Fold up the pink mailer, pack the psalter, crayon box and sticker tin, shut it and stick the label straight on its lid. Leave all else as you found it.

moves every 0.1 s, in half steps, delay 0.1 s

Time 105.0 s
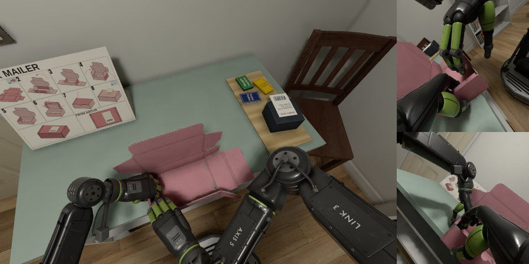C560 R474649260469588535441453566065t515507625i521586625m504587625r488586622l473588609e556603281 L459662278502600500405502469003t517460623i521441625m506442624r488441621l472442609e424620201

R503524505t500505500i500496500m500498500e517524490
R505524504t500501500i500499500m500499500e512516493
R506528506e507510496
Rt500498500i500495501
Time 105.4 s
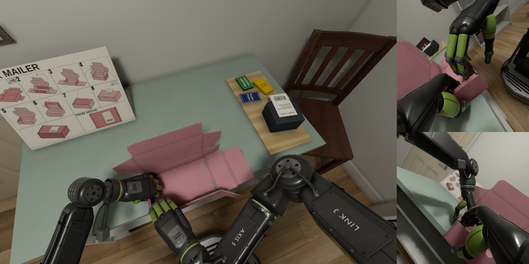C560 R474652260467587536442451565063t515510625i521591624m504585625r488586622l473588609e558606280 L459662278501600500405501468003t516460623i521441625m504442624r488441621l472442609e424620201

R504520507i500491501 Lr500502500l500501500
Rt500499500i500489501
R503518505496502493500i500487501
R505518504i500485501
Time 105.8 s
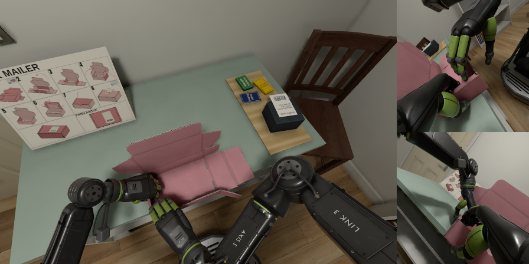C560 R474653261466586537443450564066t515508625i521593624m504585625r488586622l473588609e559607280 L459662278502600500405501468003t516460623i521442625m504442624r488442621l472443609e424620201

Ri500484501 Li499518493r500503499l501502500
Ri500483501 Lt501480492i499515494m501510495r500502499
Ri500481501 Lt500485494i499513495m501509495
Ri499480501 Lt500488496i499511496m501508496r500501500l500501500
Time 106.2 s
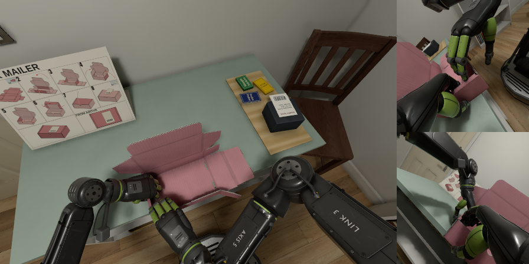C560 R474653261465586537443449564066t515508625i522592625m504585625r488586622l473588609e559607280 L459662278502600500405502469004t516461623i521442625m504442624r488442621l473444609e424620201

Ri499479501 Lt500489497i500509497m501507497r500500501
Ri499478500 Lt500490497i500508497m500506497
Ri499478500 Lt500491497m500505498r500501500
Ri499477499 Li499507498m500504498r500502499
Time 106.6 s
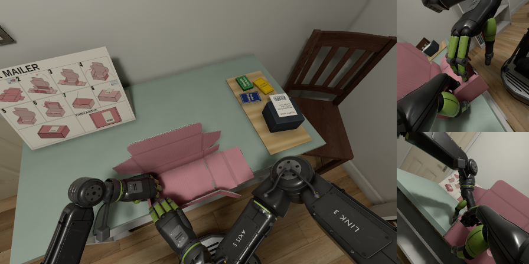C560 R474653261465586537443449564065t515508625i521591626m504585625r488586622l473588609e559607280 L459662278502600500405502469005t515462624i521442625m504443624r488442622l472444610e424620202

Ri499476499 Li499506498
Ri499475499
Ri499475498 Lt500491497
Ri499475498 Lt500492497m500504498
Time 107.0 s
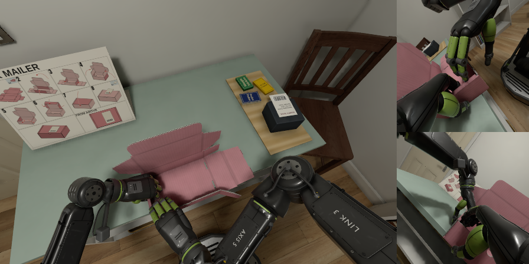C560 R474653261465586538443449564064t515508625i521589626m504585625r488586622l473588609e559607280 L459662278502600500405502469005t515462624i521442625m504442624r487443621l472444610e424620202

Ri499474497 Lr500501500
R506508499
R507488496i499474497
R509470495i499476497
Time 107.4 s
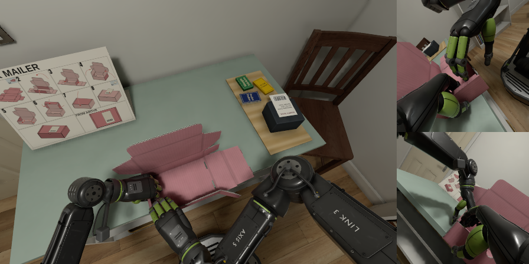C560 R474651261466586537443450565061t515508625i521583625m504585625r488586622l473588609e558606280 L459662278502600500405502469005t516462624i521442625m504443624r487443621l472444610e424620201

R509458495i500491499e494478510 L500500500t500493498i500505498m500503499
R516456507i501512502e506472518 Lt500497499i500502499m500501499
R529462522i501519503e530472524 L503498498500498500500t501500500i500499500m500499500r500499500l500499500
R542470533i501517501e548472527 L504498500501496502500t500502500i500497500m500497500r500497500l500497500
